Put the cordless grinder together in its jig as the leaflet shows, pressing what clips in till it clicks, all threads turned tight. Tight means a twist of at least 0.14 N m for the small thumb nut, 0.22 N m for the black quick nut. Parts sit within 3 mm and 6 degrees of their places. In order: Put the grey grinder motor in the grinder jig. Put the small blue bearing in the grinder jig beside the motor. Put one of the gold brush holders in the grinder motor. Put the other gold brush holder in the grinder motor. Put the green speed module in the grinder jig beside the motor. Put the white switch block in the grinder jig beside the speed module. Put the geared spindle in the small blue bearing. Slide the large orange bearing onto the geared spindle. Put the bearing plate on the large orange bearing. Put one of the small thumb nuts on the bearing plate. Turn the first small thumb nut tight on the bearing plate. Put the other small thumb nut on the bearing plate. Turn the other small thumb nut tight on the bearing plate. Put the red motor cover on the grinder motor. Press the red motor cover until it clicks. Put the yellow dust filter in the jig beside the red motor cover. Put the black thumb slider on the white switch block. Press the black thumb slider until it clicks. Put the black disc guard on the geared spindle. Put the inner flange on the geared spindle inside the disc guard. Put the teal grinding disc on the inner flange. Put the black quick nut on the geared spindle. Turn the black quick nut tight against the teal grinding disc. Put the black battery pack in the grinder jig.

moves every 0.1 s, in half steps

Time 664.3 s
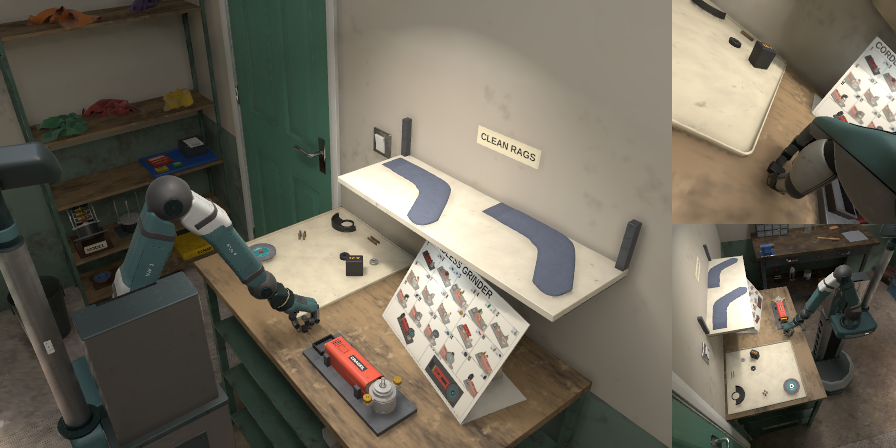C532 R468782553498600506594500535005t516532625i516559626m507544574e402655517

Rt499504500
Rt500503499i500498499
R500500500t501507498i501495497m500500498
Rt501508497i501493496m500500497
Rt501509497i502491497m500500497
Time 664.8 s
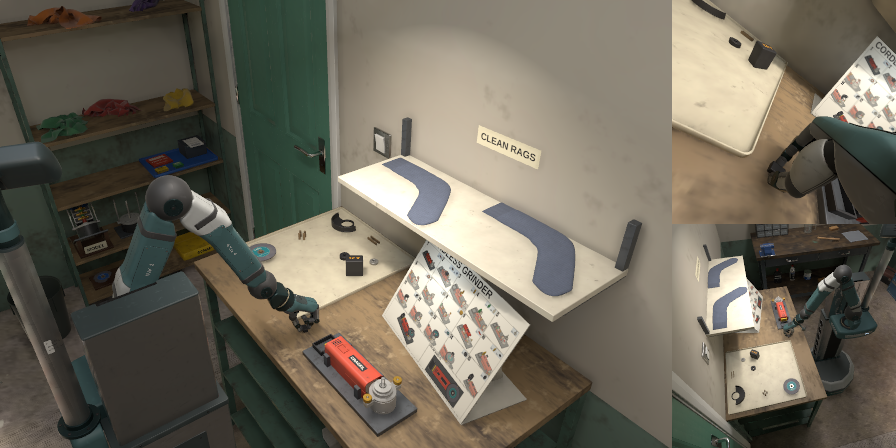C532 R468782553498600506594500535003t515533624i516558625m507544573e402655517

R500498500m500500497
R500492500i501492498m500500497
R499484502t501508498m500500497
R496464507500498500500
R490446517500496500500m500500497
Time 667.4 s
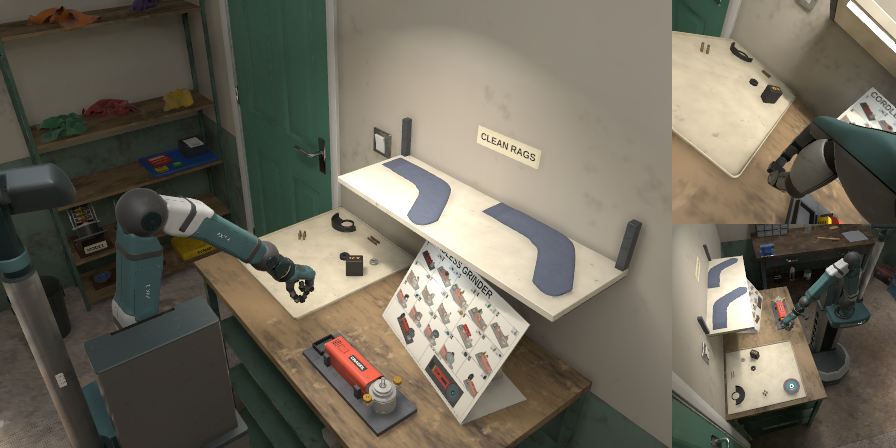C532 R468758554497600505582500558003t515533624i516558625m507545563e398648488

B431500500
B433500500
B437500500
B444500500
B452500500
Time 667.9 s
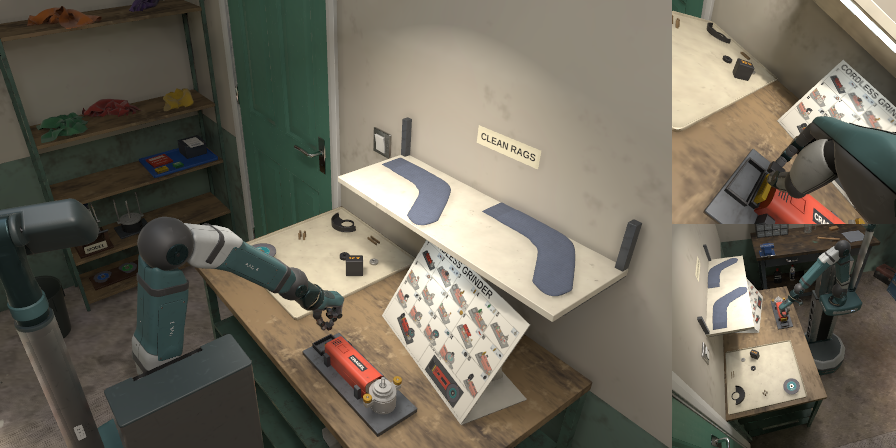C532 R487758527497600506582500558003t515533624i516558625m507545563e417648461

B463500500
B475500500
B488500500
hold
hold
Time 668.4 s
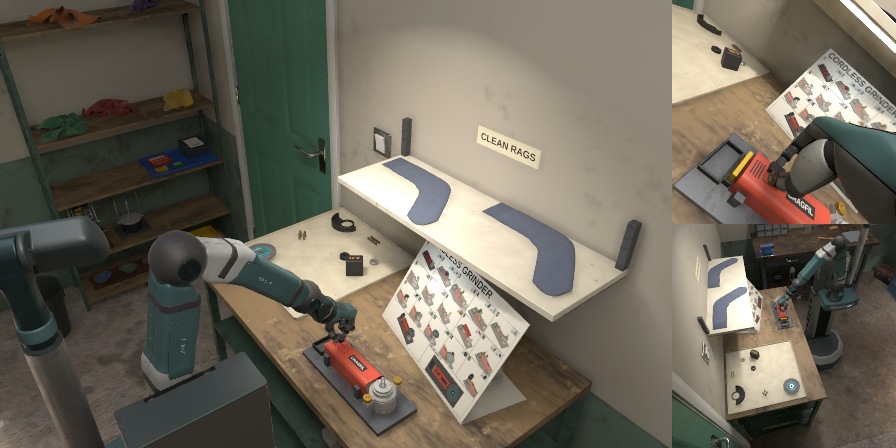C532 R494758517497600506582500558003t515533624i516558625m507545563e423648452

hold
hold
hold
hold
R504498498500502500500
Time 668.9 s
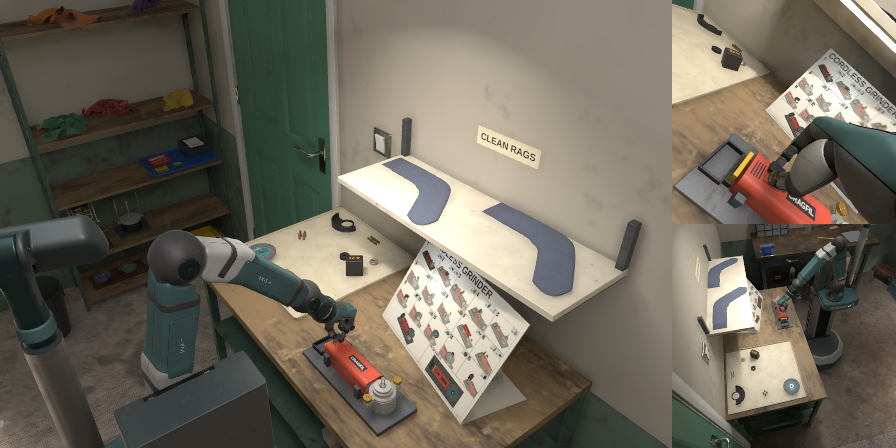C532 R494758518497600506582500558003t515533624i516558625m507545563e423648452

R509500494
R511510490500504500500
R511522490500504500500
R509522494
R504518498
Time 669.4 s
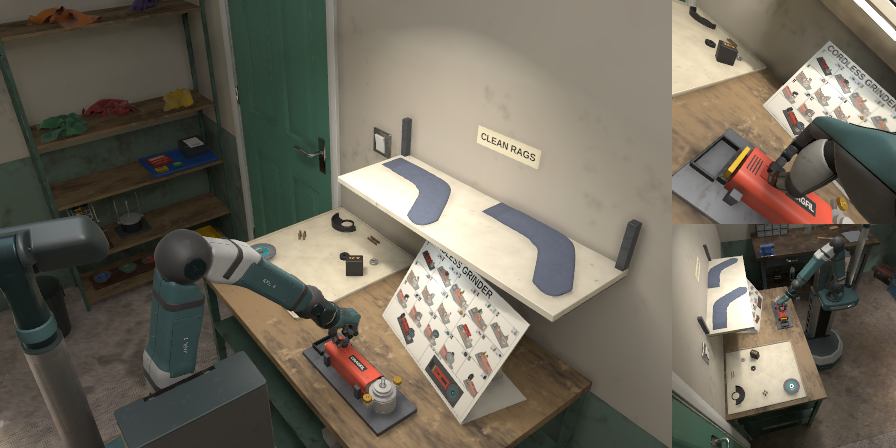C532 R496761516497600506583500556003t515533624i516558625m507545563e426648453

hold
hold
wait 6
R500502500
hold
hold
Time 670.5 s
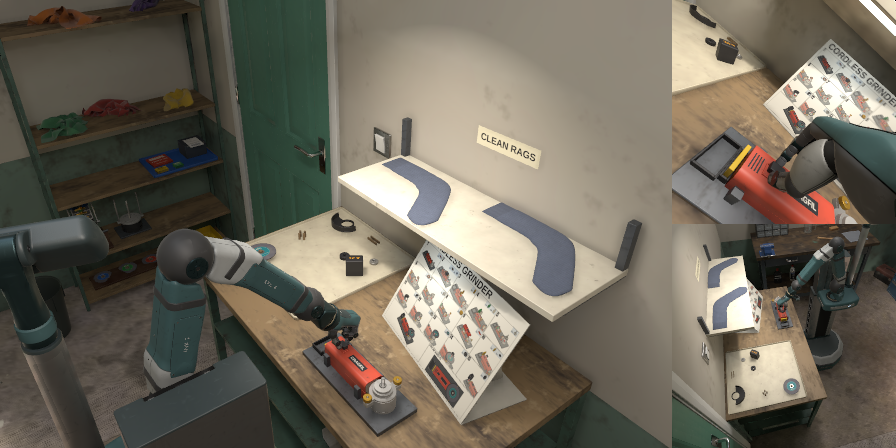C532 R496762516497600506583500556003t515533624i516558625m507545563e427649454

R498502499
R498504499
R500506500
R500508500
R501506498t501505499i501493498
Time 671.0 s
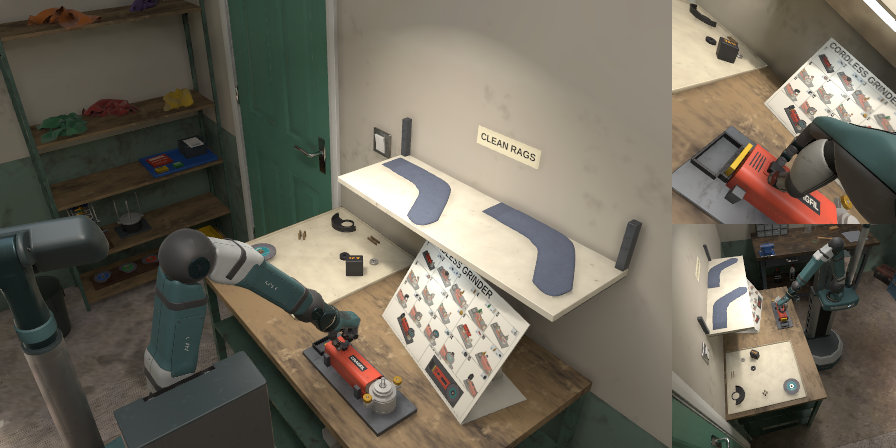C532 R496763516497600506583500556003t515533624i516557625m507545563e427649455

R500504500t500502500i500498500
R500502500t500499500i500501500
Rt500497500i500504500
Rt500496500i499504500
hold
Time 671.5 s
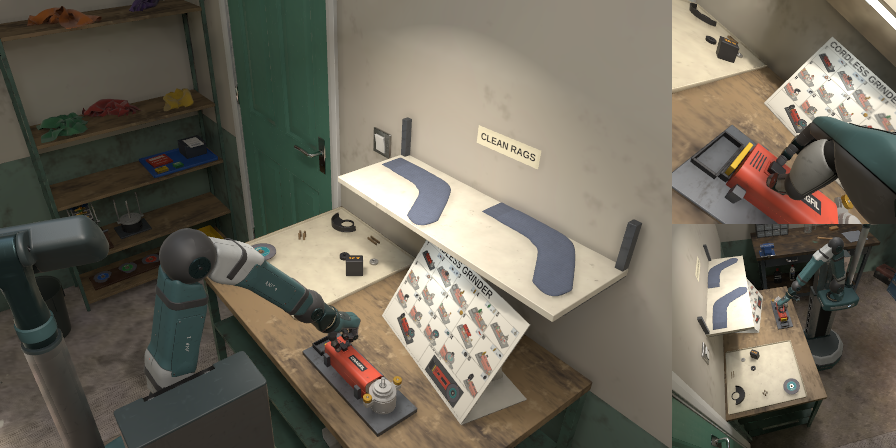C532 R496764516497600506583500556009t515529624i516561626m507545563e427649455

Rt500500499i499504500m500500502
Rt500501500m500499504
hold
Ri500501500m500497505
Rm500498505
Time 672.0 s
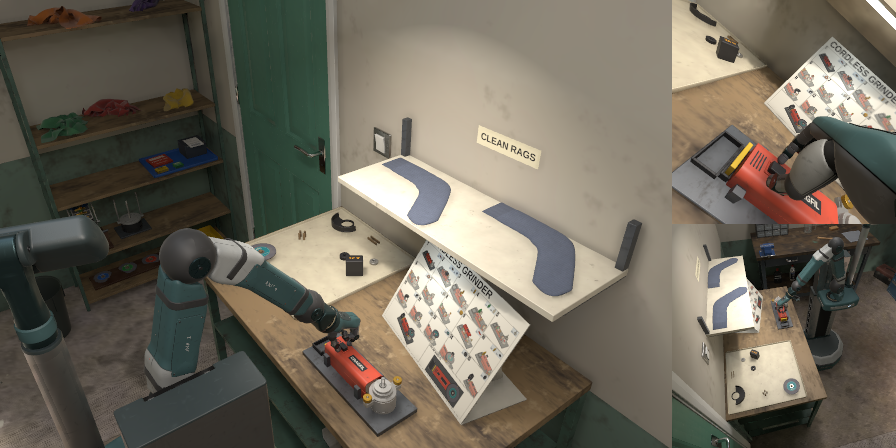C532 R496764516497600506583500556009t515530624i515564626m507543567e427649455

R500496500
R500494500
R500488500m499500502
R500484500
R500484500m500500502
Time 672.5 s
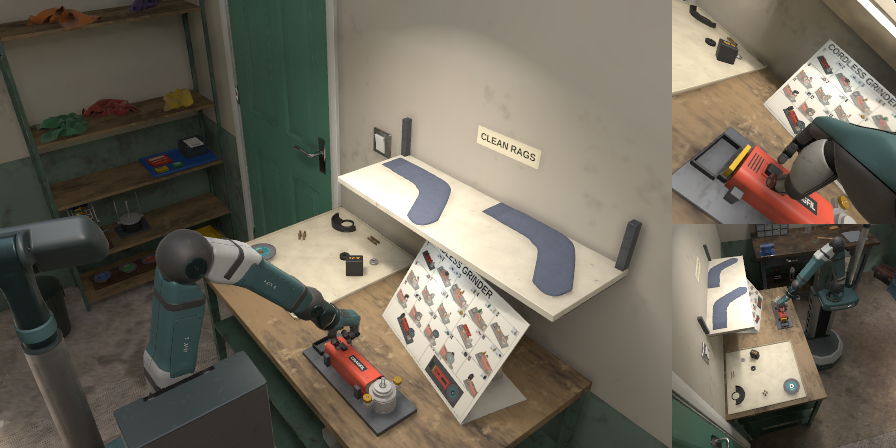C532 R496762516497600506583500556009t515530625i515565626m506542572e426649454

R500490500m500501502
R500496500
hold
Rm500501501
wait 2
R498496499498498499500
R495490497498496499500
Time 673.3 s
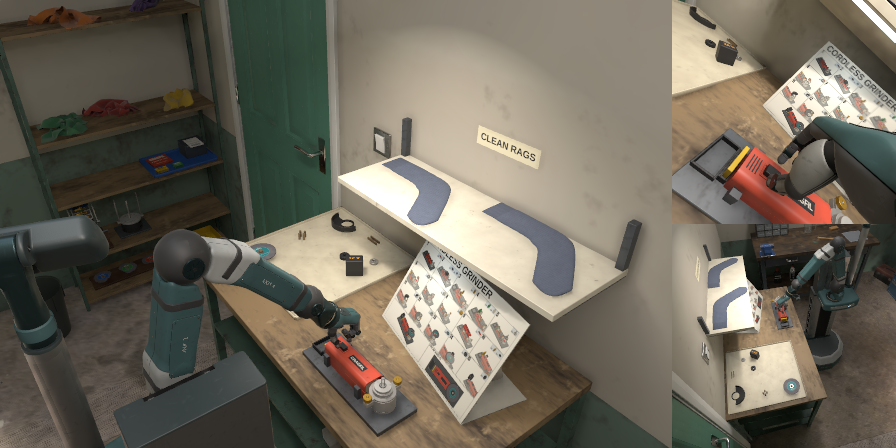C532 R496760515497600505583500556009t515530625i515565626m506543574e425648453

R489480491495492497500
R482476487493488496500
R482488487493488496500
R486504492495490497500
R495514497
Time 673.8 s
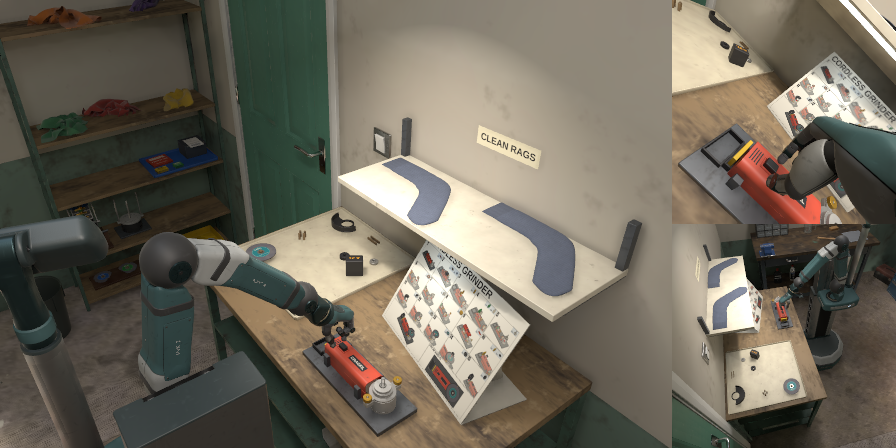C532 R493757513500600501578500562009t515530625i515565626m506543574e421647449

R498514499
R500510500
R500508500
R500510500
R500512500
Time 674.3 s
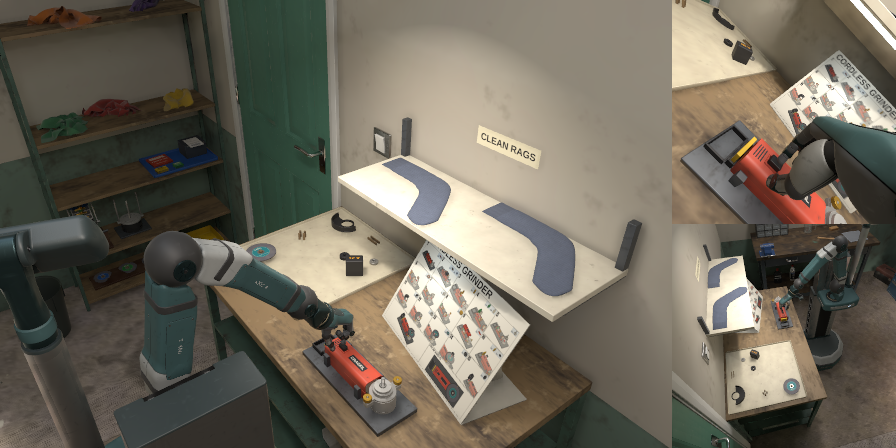C532 R492760513500600500577500563009t515530625i515565626m506543574e422648451

R500516500
R498520499
R498524499
R497528498
R497530498i500503501
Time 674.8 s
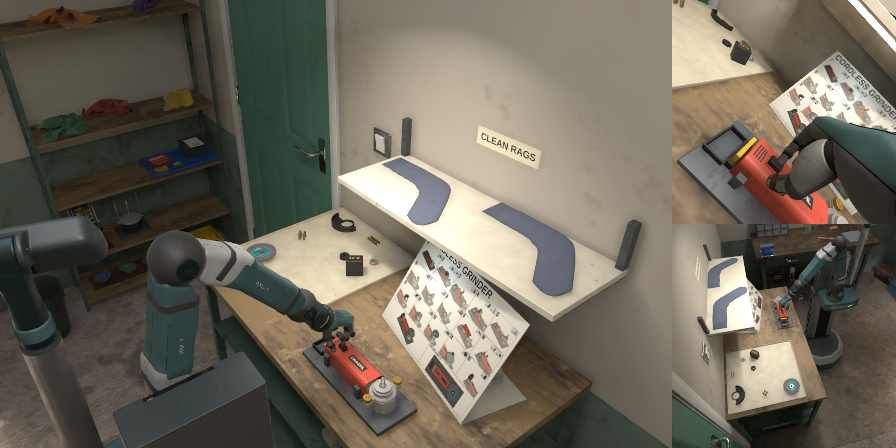C532 R493761513502600502578498563008t515530625i516561624m506543574e423648452

R495532497
Ri499505502
Ri499506502
Ri499507503
hold
Ri499508503
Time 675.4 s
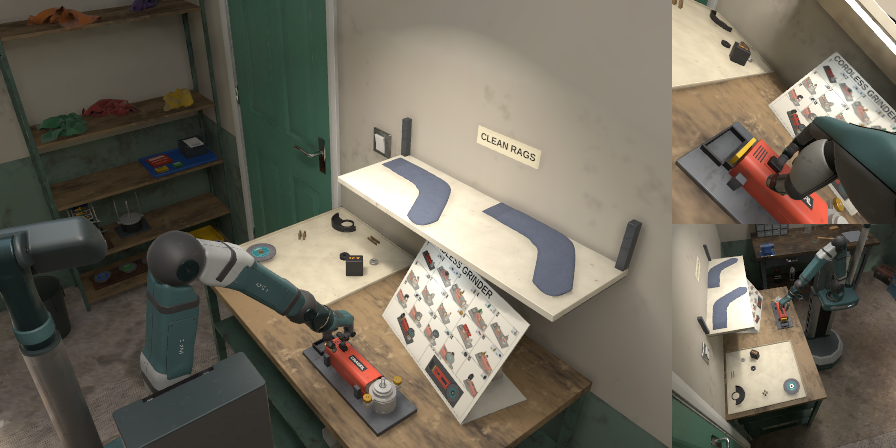C532 R493761513502600502578497563008t515530625i516561624m506543574e423648452

R495528497i499509503
R495522497i499510502
R495510497i499510502
R497498498i499510502
R500484500
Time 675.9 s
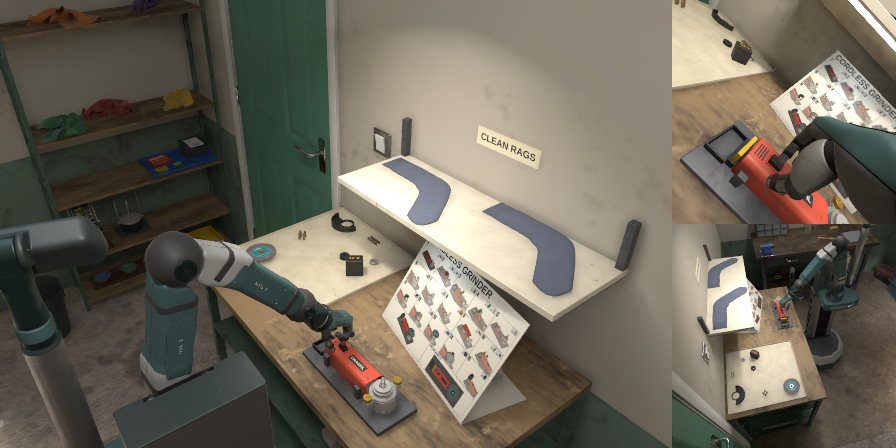C532 R492761513501600501578499563010t515530625i515565626m506543574e422648451

R502472501
R500474500i500497499
R498484499i501494499
Ri501494499
hold
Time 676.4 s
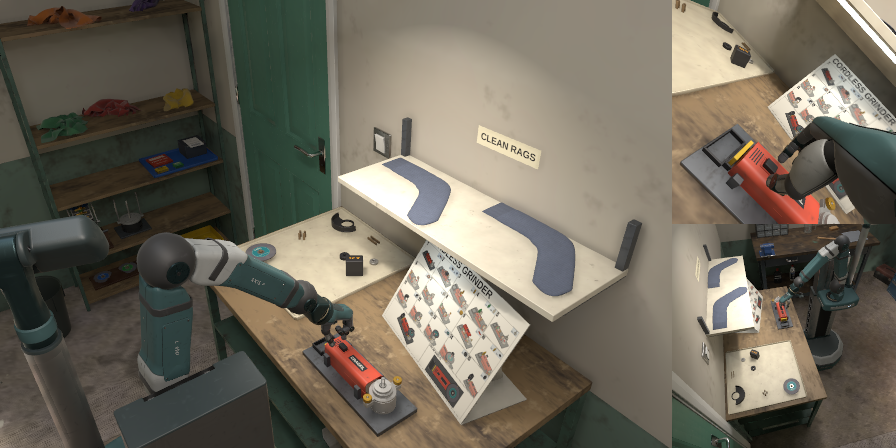C532 R492756513500600500577500563010t515530625i515566626m506543574e420647449

Ri500498499
hold
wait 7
R503504502500502500500t500499500i500501500
R507508504502504501500
R512516507503506502500
